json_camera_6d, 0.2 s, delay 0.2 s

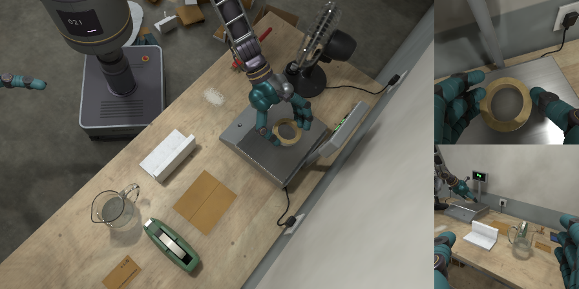R -594 -92 860, 92 39 7, -30 81 -51, 202, tips 0 -119 232, 37 116 235, 0 116 235, -37 116 235. L 265 -53 1111, 49 75 45, -80 59 -11, 87, tips 0 61 232, 37 -54 235, 0 -54 235, -37 -64 235. Camera 1166, 6 -37 -93
{"right": {"position": [-0.594, -0.092, 0.860], "rotation": [0.256, -0.442, -0.860, -0.302, 0.808, -0.505], "gripper": 0.202, "thumb": [0.000, -0.119, 0.232], "index": [0.037, 0.116, 0.235], "middle": [0.000, 0.116, 0.235], "ring": [-0.037, 0.116, 0.235]}, "left": {"position": [0.265, -0.053, 1.111], "rotation": [0.348, 0.311, -0.885, -0.800, 0.590, -0.107], "gripper": 0.087, "thumb": [0.000, 0.061, 0.232], "index": [0.037, -0.054, 0.235], "middle": [0.000, -0.054, 0.235], "ring": [-0.037, -0.064, 0.235]}}

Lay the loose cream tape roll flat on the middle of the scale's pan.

{"right": {"position": [-0.594, -0.092, 0.860], "rotation": [0.253, -0.443, -0.860, -0.300, 0.809, -0.505], "gripper": 0.202, "thumb": [0.000, -0.119, 0.232], "index": [0.037, 0.116, 0.235], "middle": [0.000, 0.116, 0.235], "ring": [-0.037, 0.116, 0.235]}, "left": {"position": [0.262, -0.045, 1.131], "rotation": [0.345, 0.307, -0.887, -0.794, 0.600, -0.101], "gripper": 0.090, "thumb": [0.000, 0.062, 0.232], "index": [0.037, -0.056, 0.235], "middle": [0.000, -0.056, 0.235], "ring": [-0.037, -0.065, 0.235]}}
